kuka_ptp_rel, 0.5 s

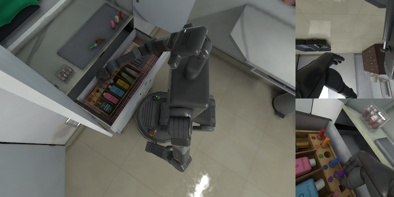R joints 35 26 -48 83 19 -54 35, 545 -144 623, 1 2 -100, 99 17 1, 12, tips 15 27 124, 15 64 125, 7 44 65, -10 42 58, -22 41 52. L joints -16 29 -29 70 38 -115 42, -105 310 556, -92 -21 34, 40 -45 80, 96, tips 15 12 123, 21 -106 124, 4 -106 125, -13 -107 122, -28 -104 102. Torso joints 230. Base. Camera 221 334 1815, -4 -30 -95, -99 -11 7

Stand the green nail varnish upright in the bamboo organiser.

R: PTP_REL {A1 1.57, A2 1.70, A3 -0.43, A4 3.76, A5 1.34, A6 -3.91, A7 1.25}
R: GRIP(13.7)
R: SET_thumb({thumb_x 0.0, thumb_y 1.4, thumb_z 0.0})
R: SET_index({index_x 0.0, index_y 1.2, index_z 0.0})
R: SET_middle({middle_x -0.9, middle_y -0.2, middle_z 4.5})
R: SET_ring({ring_x 0.1, ring_y -0.4, ring_z 5.6})
R: SET_little({little_x 0.5, little_y -1.5, little_z 5.1})
L: PTP_REL {A1 0.03, A2 -0.03, A3 -0.02, A4 -0.10, A5 -0.02, A6 0.04, A7 -0.03}
